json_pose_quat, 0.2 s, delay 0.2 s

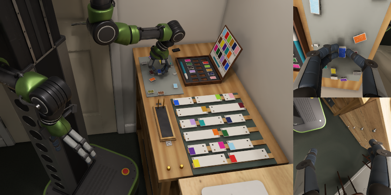R 180 -233 1024, 36 -4 -93, 93 -9 36, 126, tips 0 -75 146, 12 74 147, -12 74 147. L 228 422 861, 5 5 -100, -87 -49 -7, 15, tips 0 17 145, 12 -16 146, -12 -15 146. Base. Camera 536 -556 1708, -25 65 -71, 93 38 2
{"right": {"position": [0.180, -0.233, 1.024], "rotation": [0.135, 0.729, 0.660, 0.122], "gripper": 0.126, "thumb": [0.000, -0.075, 0.146], "index": [0.012, 0.074, 0.147], "middle": [-0.012, 0.074, 0.147]}, "left": {"position": [0.228, 0.422, 0.861], "rotation": [0.036, -0.862, 0.506, -0.009], "gripper": 0.015, "thumb": [0.000, 0.017, 0.145], "index": [0.012, -0.016, 0.146], "middle": [-0.012, -0.015, 0.146]}, "base": [0.000, 0.000, 0.000]}

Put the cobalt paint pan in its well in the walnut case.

{"right": {"position": [0.179, -0.233, 1.024]}, "left": {"position": [0.264, 0.430, 0.874], "rotation": [0.037, -0.771, 0.635, -0.005], "gripper": 0.001, "thumb": [0.000, 0.012, 0.144], "index": [0.012, -0.013, 0.145], "middle": [-0.012, -0.012, 0.145]}}
